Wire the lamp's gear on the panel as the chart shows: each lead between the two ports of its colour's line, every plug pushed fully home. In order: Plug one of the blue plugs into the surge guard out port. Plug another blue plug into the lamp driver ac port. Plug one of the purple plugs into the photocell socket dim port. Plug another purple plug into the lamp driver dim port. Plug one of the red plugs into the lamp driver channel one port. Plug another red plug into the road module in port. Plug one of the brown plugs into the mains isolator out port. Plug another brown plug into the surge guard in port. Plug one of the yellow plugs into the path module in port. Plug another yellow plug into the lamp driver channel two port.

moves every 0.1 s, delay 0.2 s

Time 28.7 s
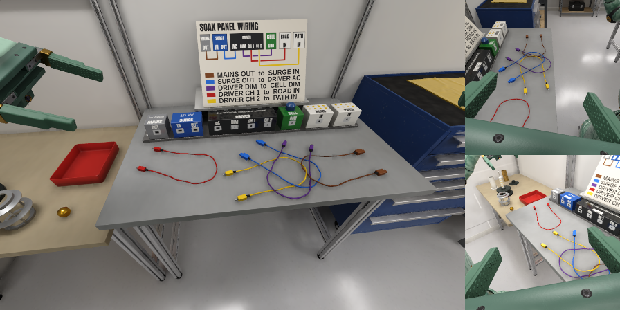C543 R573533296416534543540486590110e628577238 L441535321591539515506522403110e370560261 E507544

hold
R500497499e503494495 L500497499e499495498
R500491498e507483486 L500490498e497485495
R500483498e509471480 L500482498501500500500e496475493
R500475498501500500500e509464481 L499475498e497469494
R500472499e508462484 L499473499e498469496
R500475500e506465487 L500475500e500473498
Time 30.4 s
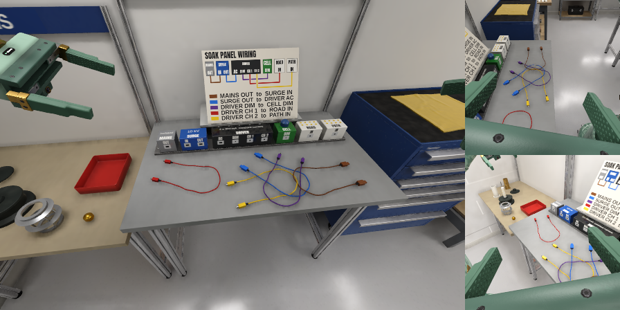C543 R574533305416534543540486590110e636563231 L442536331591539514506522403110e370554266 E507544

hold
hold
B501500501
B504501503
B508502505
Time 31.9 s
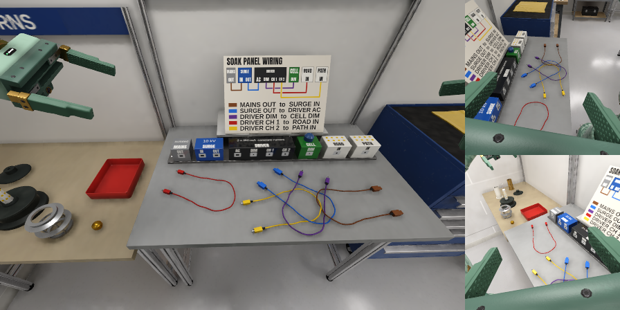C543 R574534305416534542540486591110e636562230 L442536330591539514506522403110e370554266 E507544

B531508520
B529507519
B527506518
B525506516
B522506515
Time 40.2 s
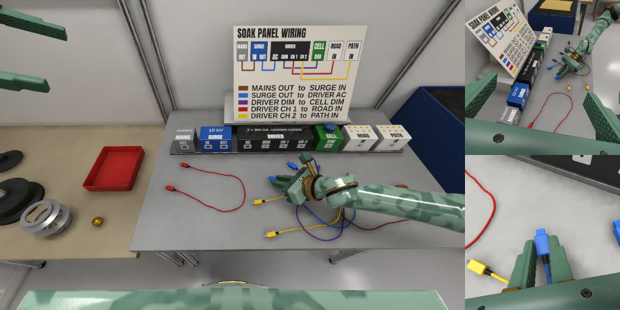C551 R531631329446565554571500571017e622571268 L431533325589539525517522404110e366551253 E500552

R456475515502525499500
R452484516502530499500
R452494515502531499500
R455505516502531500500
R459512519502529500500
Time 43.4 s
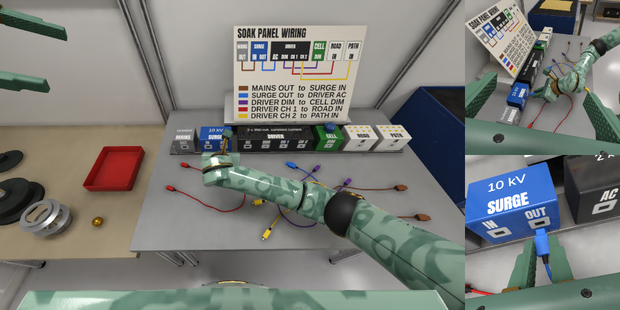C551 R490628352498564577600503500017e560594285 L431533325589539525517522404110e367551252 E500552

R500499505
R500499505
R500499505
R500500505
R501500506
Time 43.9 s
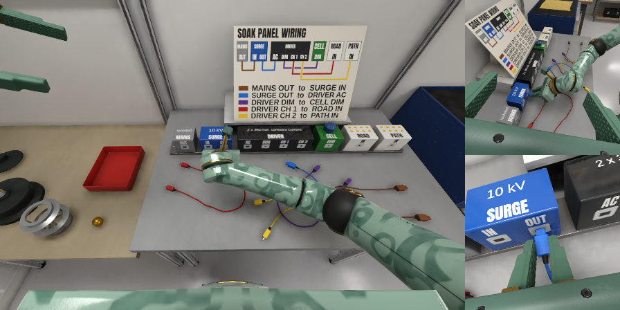C551 R490627355499564577600503500017e559593287 L431533325589539525517522404110e367551252 E500552

R501500508
R501500509
R501500510
R501500511
R501500511
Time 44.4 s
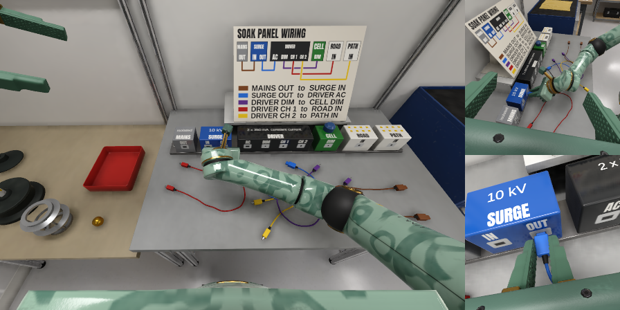C551 R490627357498564576600503500017e558592288 L431533325589539525517522404110e367551253 E500552

R500500501501500500500
hold
R500500501
hold
hold
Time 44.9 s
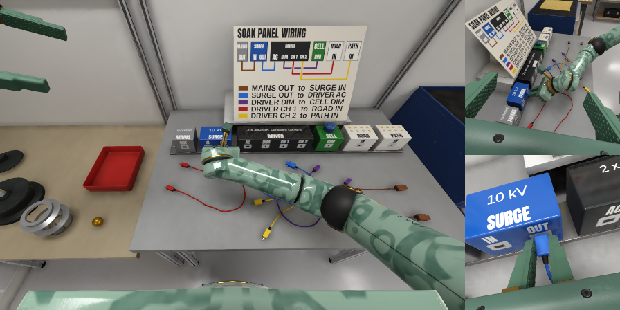C551 R490627357499564576600502500017e558592287 L431533325589539525517522404110e367551252 E500552

hold
R501500500501500500500
R501500498
hold
hold
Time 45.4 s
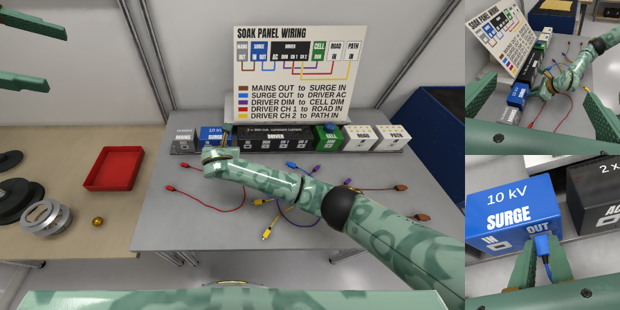C551 R490627357498564577600503500017e559592287 L431533325589539525517522404110e367551252 E500552

hold
R500499498500501500513
hold
hold
hold
R500497498
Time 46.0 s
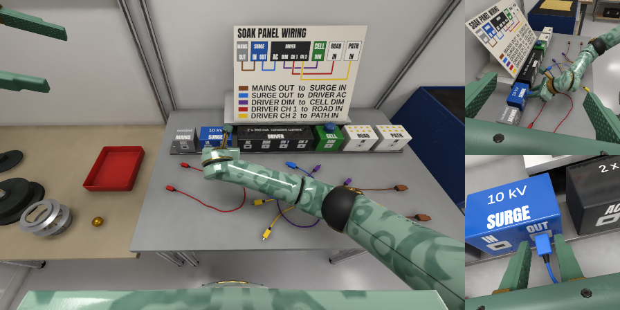C551 R490627357499563577600503500030e559593287 L431533325589539525517522404110e367551252 E500552

R500491494
R500482486501499499513
R501473477504497498500
R508471476510492498504
R520474484518486500500
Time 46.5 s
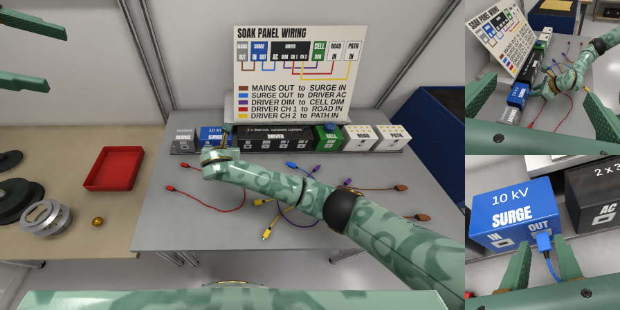C551 R490622353498562578600502501043e561594285 L431533325589539525517522404110e367551252 E500552

R535479492522482503500
R547482498522479505500
R554485499519476505500
R557489498513475505500
R558498496504474502500
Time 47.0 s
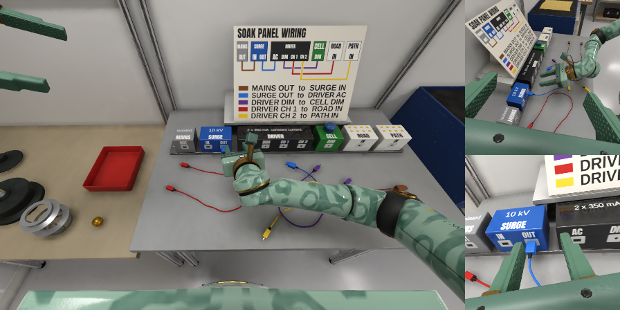C551 R506609346472532590596501530045e598585282 L431533325589539525517522404110e366551252 E500552

R559508495496474498500
R558517494490475493500
R559521493485475487500
R555524493483477484500
R550526495484481483500
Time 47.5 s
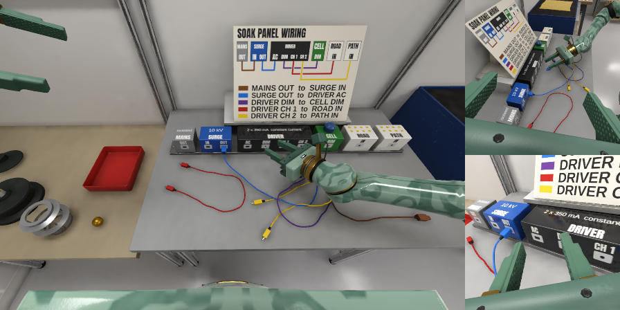C551 R535613344436536568572499569045e626559270 L431533325589539525517522404110e366551252 E500552

R542527496487486485500
R531523497492492491500
R520517498496496495500
hold
R502501500
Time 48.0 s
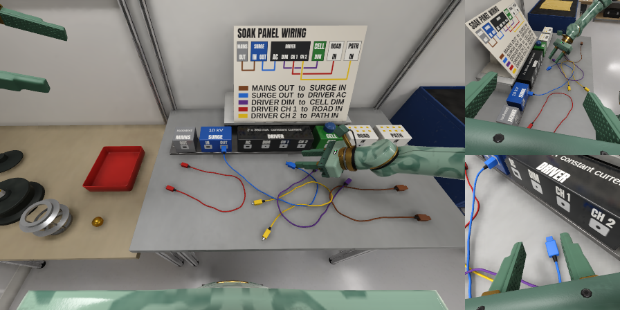C551 R556626342433562540552500586045e627546274 L431533325589539525517522404110e367551252 E500552

hold
hold
R496507502500499500493
R491514506500497500486
R488518508500496500500
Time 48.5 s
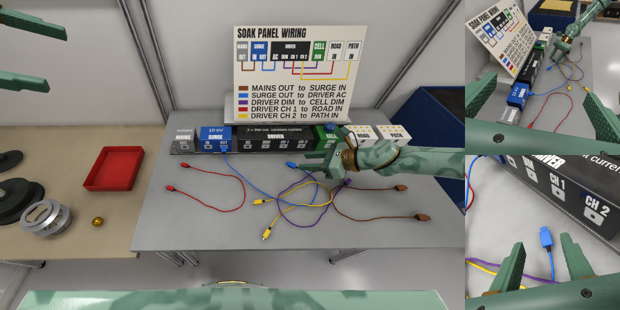C551 R557627342434564539551500586043e626547275 L431533325589539525517522404110e367551253 E500552

R489519508500496500500
R493517505
R497512502
R499506500500500499500
R500502499500500499469
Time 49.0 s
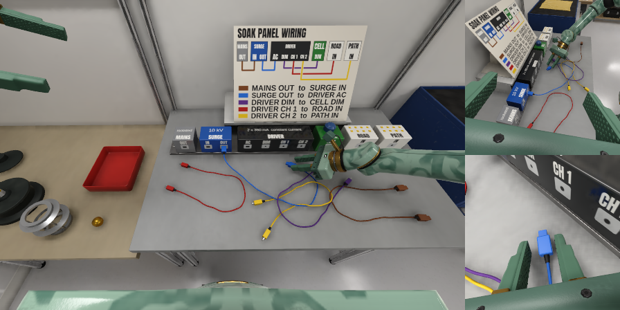C551 R552636345431563535546501589031e621555279 L431533325589539525517522404110e367551252 E500552

hold
hold
hold
hold
hold
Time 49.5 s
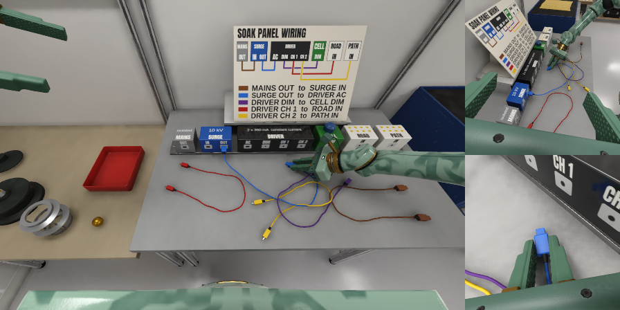C551 R551637345432564535546500589017e621555280 L431533325589539525517522404110e367551252 E500552

R500493500
R499484500
R497468500501502502500
R494453500503505504500
R490442501506511509500
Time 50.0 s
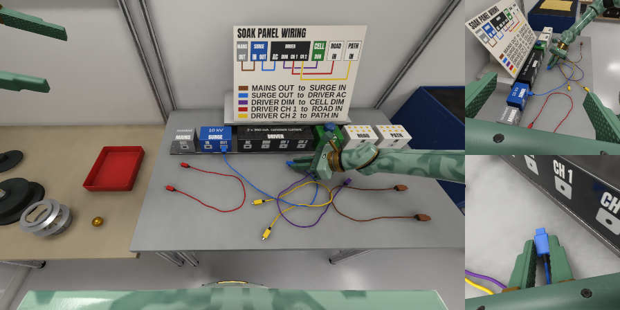C551 R551633345432564536546500589017e623550279 L431533325589539525517522404110e367551252 E500552

R487438503509517512500
R483438503511522513500
R478444503510523512500
R467459501508523508500
R457476499506523504500
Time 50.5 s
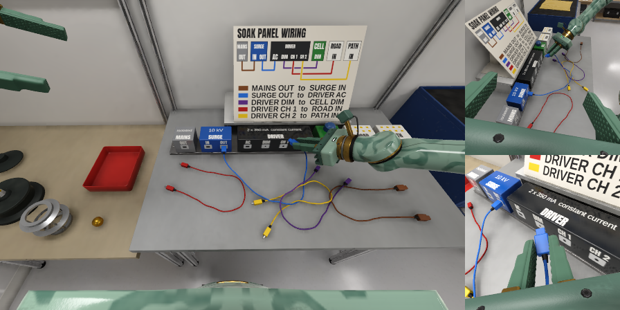C551 R545603346436546562569499572017e629541272 L431533325589539525517522404110e366551253 E500552

R453500497502523500500
R454520495498523498500
R464538492493523496500e441541544
R475549490489523496500e443545530
R483553494486523496500e448543519
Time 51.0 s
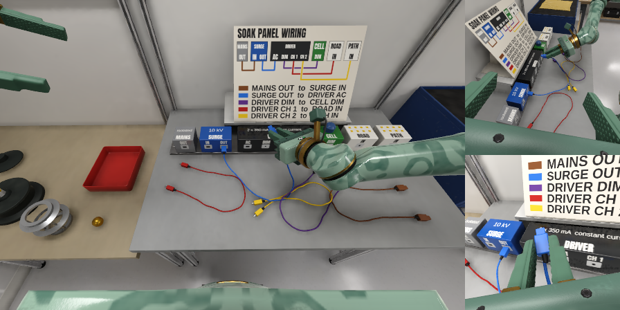C551 R523600345465541584592501538017e607552293 L431533325589539525517522404110e367551252 E500552

R487552500485521497500e452537512
R487541510488516498500
R486527519492509499500
R489516519496504500500
R493509513
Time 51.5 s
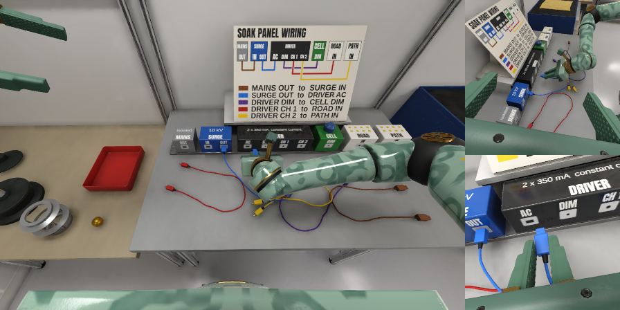C551 R515624347497561579600500503017e585567300 L431533325589539525517522404110e367551252 E500552

R496504506
hold
hold
hold
R499500501
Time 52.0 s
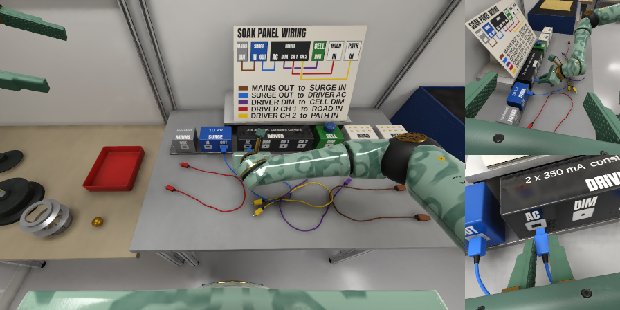C551 R512627352499563578600500502017e581568301 L431533325589539525517522404110e367551252 E500552

R498501502500501501500
R497501503500501502500
R497501504
R498500504500500501500
R500499505
R500499505
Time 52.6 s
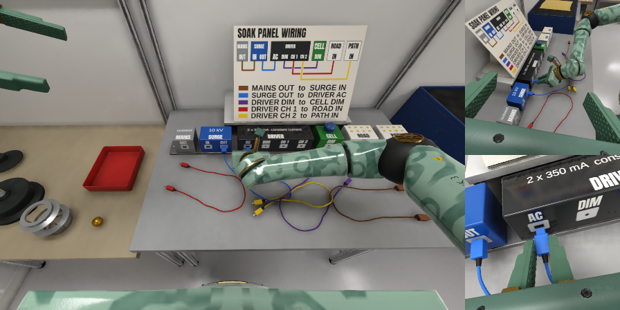C551 R511628353498563577600502501017e580568301 L431533325589539525517522404110e367551252 E500552

R500500506
R500500507
R500500509
R500500509500500501500
R500500511
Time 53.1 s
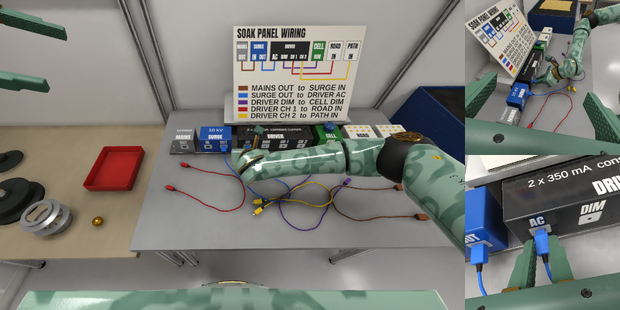C551 R510628356498564577600502501017e579568302 L431533325589539525517522404110e366551253 E500552

R500500512
R500500512
R500501501501500500500
R500500501
hold
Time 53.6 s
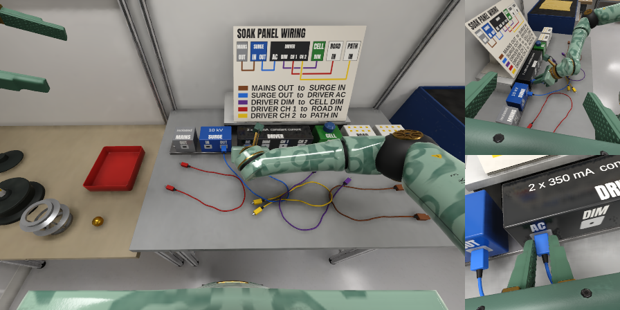C551 R510628357498565576600503501017e579567303 L431533325589539525517522404110e366551253 E500552

hold
hold
hold
R500500500
R500500499501500500500
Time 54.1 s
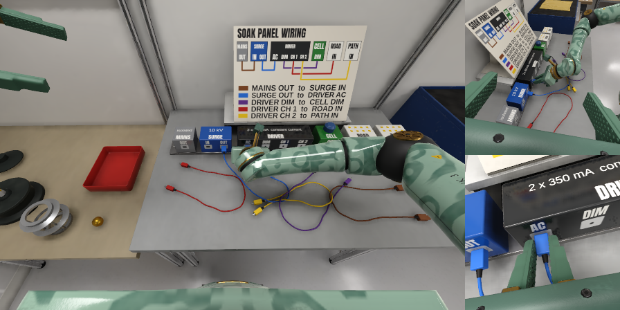C551 R510628356498564577600502501017e579567302 L431533325589539525517522404110e367551253 E500552

R500500498
hold
hold
R500500498500500500513
hold
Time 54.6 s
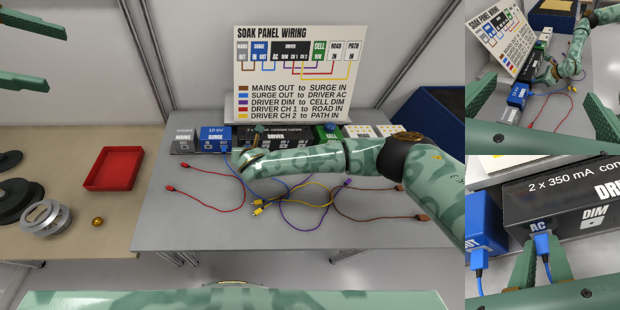C551 R511628356498563577600502501017e580568301 L431533325589539525517522404110e367551252 E500552

hold
hold
R500497499
R500493496
R500485491
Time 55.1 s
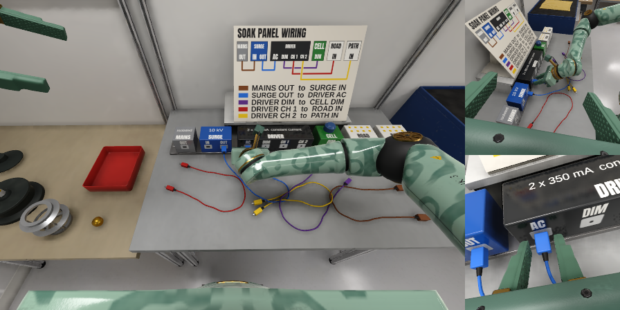C551 R510628356498563577600502501030e580568302 L431533325589539525517522404110e367551252 E500552

R500476484
R499467478
R499461474
R499464476
R499474482
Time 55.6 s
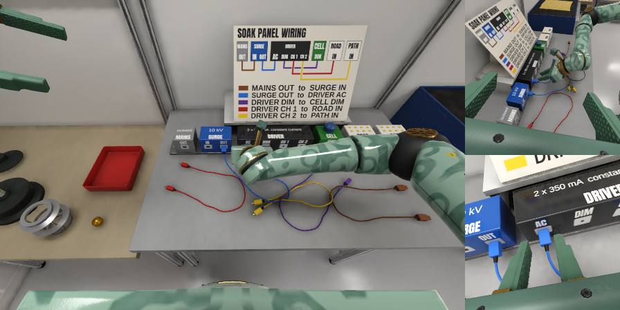C551 R511614347497563577600503501030e584565302 L431533325589539525517522404110e367551252 E500552

R500485490
R500493496
R500498499
hold
hold
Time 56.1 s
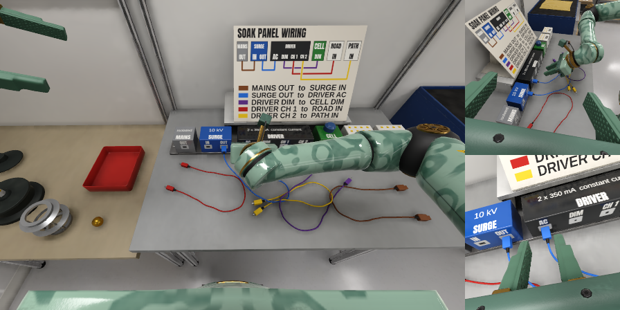C551 R511606342498563577600503501030e585563302 L431533325589539525517522404110e367551252 E500552

hold
hold
R501499499
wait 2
R500500499
hold
B500501500
B500507500
B500518500
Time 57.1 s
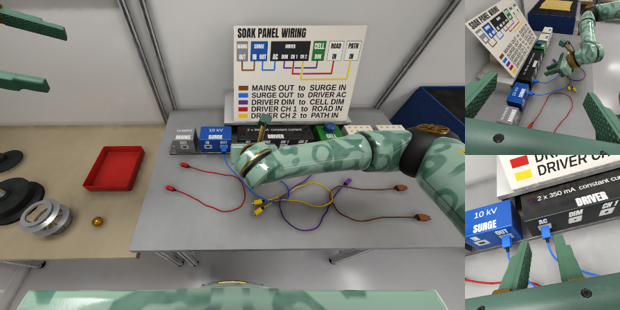C551 R511606341498563577600503500030e585563302 L431533325589539525517522404110e366551252 E500552

B499527499
B499530499
B500526500
B500516500
hold
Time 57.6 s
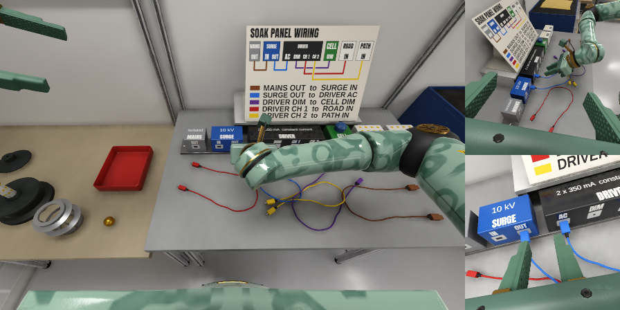C551 R511606341498563577600502501030e586563302 L431533325589539525517522404110e368551253 E500552

hold
hold
hold
hold
hold
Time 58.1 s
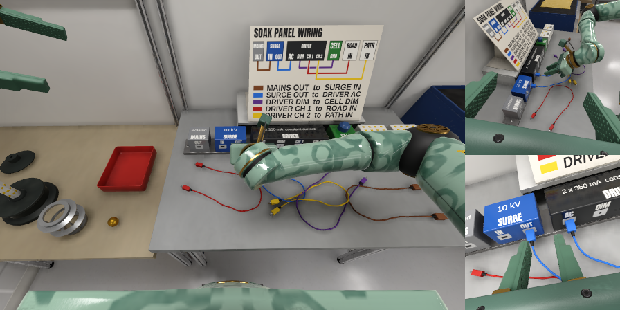C551 R511606341498563577600502501030e585563302 L431533325589539525517522404110e367551252 E500552

hold
hold
hold
R509501498500501499506
R522503496500503498510
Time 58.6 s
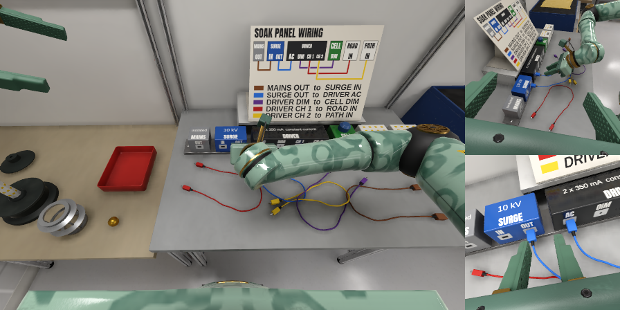C551 R511606341498563577600502501030e585563302 L431533325589539525517522404110e367551252 E500552

R539505493500507498500
R552507491500512499500
R559508490500516499500
R560508490500518499500
R561508489500519500500
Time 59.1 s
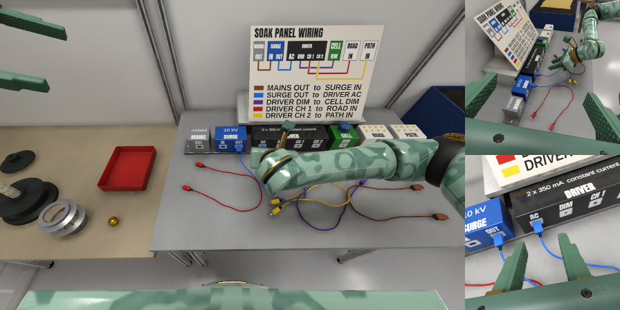C551 R532610338512563576599500485040e598565295 L431533325589539525517522404110e367551252 E500552

R562508488500519500500e532498477
R562508488500519500500
R562508488500519500500
R561508488500519499500
R561508488500519499500
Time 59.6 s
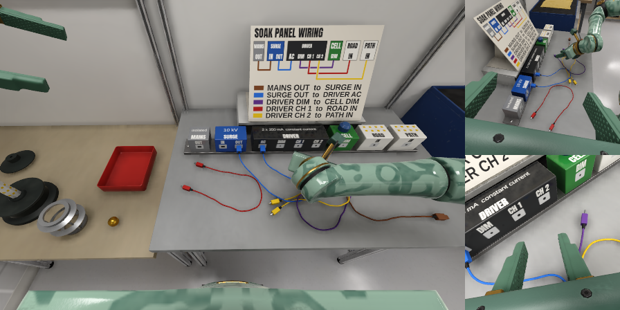C551 R564614333536564568588501453040e615564282 L431533325589539525517522404110e367551252 E500552

R561509487500519500500
R559509487501518500500
R556515488500517500500e516490479
R550521489500515500500e511493484
R536521492500509499500
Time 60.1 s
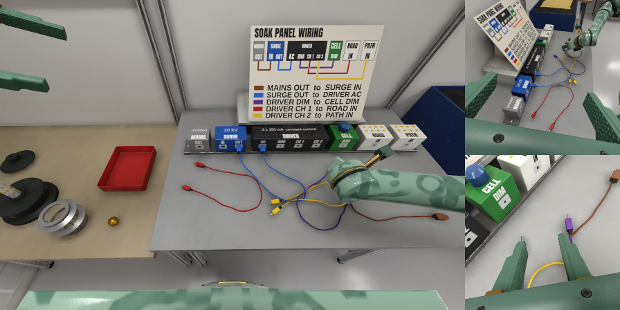C551 R595620328556564552568500427040e627560269 L431533325589539525517522404110e367551253 E500552

R523517495500505499500
R511509497
hold
hold
R499500500
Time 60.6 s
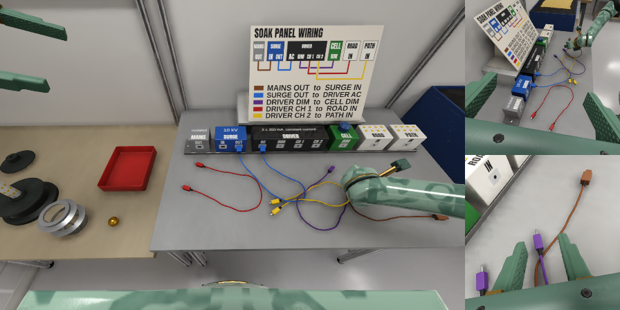C551 R606628326561564547561500421040e629560265 L431533325589539525517522404110e367551252 E500552

R500501501500499501491
R502503506
R504506511500498500491
R505508514500497500500
R505508513500497500500
R503504508
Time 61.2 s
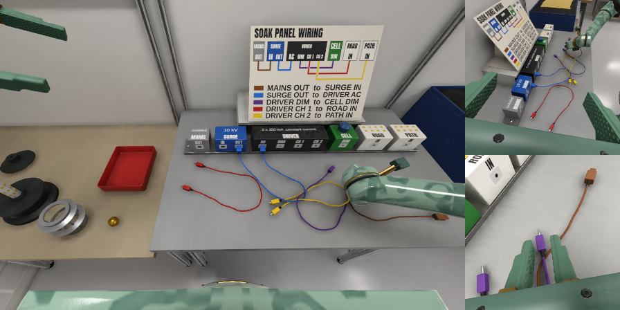C551 R607630329560564548563500422021e628560266 L431533325589539525517522404110e367551253 E500552

R501502503
R500504500
R500509499
R500511500
R500510500
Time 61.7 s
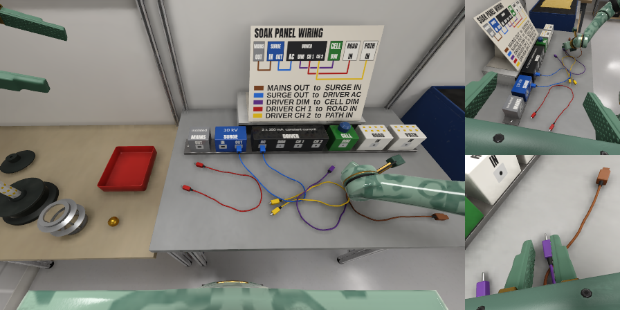C551 R608633332559564549564500423021e627561267 L431533325589539525517522404110e367551253 E500552

R500506499
R499502499500499500479
hold
hold
hold
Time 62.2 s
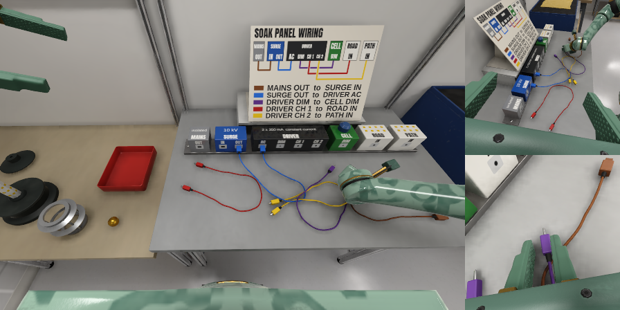C551 R608636332558564550565500424013e626563268 L431533325589539525517522404110e367551252 E500552

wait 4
R500499500
hold
R500499500
hold
hold
R500492500
R499483502
R497471507
R494465513500497501500
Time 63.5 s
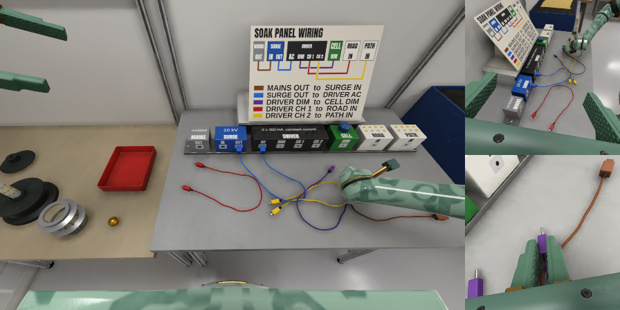C551 R608634332558564550565500424012e627561267 L431533325589539525517522404110e367551252 E500552

R492472519500488501500
R492485522500480500500
R492494520500472500500
R492498517500468501500
R492502514500466501500
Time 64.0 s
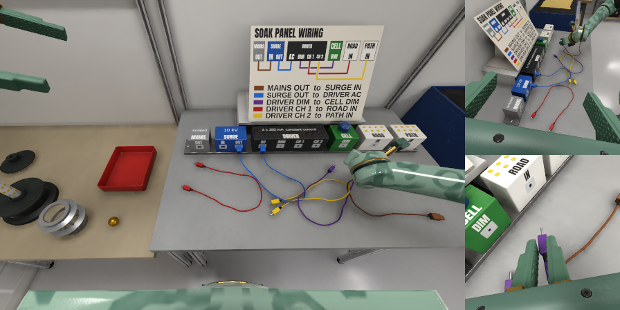C551 R604621341547564561579500439012e631555264 L431533325589539525517522404110e367551252 E500552

R492504513500467501500
R493508513500470501500
R495512512500475500500e502494497
R496513512500483500500
R497511510
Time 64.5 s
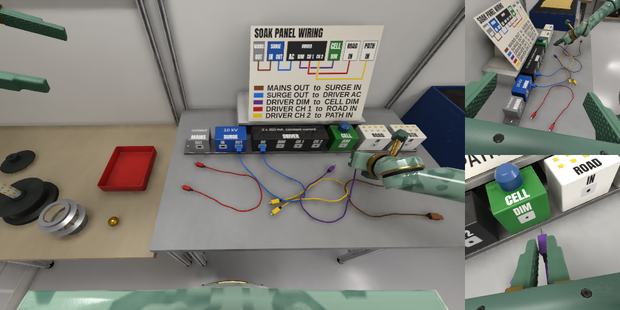C551 R600623348507564577600500490012e635550257 L431533325589539525517522404110e367551253 E500552

R499508505
R500502501500499500500
hold
hold
R499500502504500500500
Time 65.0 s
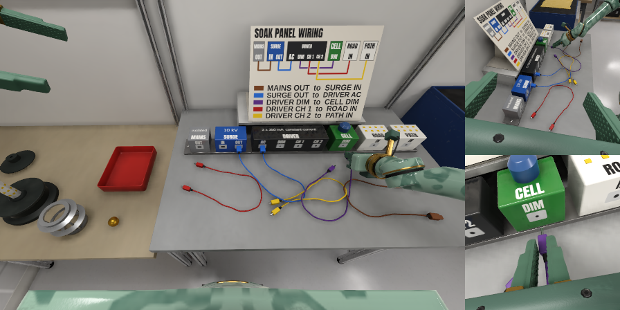C551 R599627352499564577600500502012e634551259 L431533325589539525517522404110e367551252 E500552

R499500505509500500500
R499500505511499500500
R498499504510499500500
R499499502507499500500
R499499501
